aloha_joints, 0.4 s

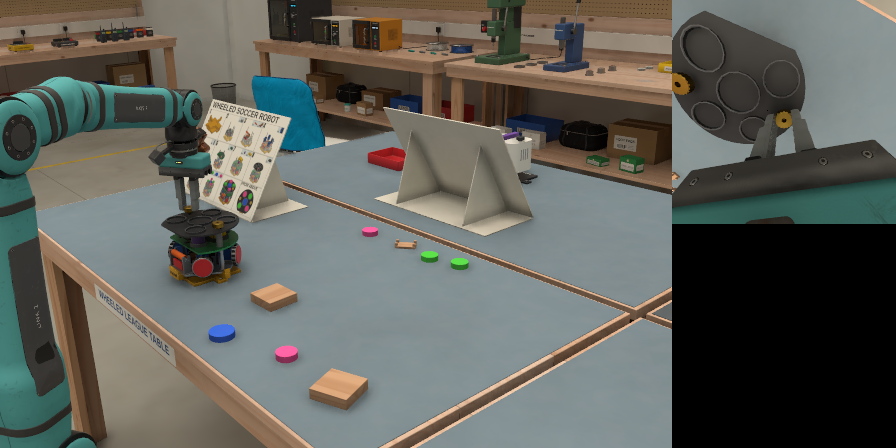R joints -37 -3 104 0 79 -1, 512 337 145, -1 0 -100, -61 79 1, 21. Base. Camera -100 -1189 670, 52 78 -34, 82 -57 -4
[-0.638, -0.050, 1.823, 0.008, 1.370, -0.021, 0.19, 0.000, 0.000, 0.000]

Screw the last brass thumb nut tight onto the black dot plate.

[-0.638, -0.048, 1.821, 0.008, 1.374, 1.012, 0.00, 0.000, 0.000, 0.000]
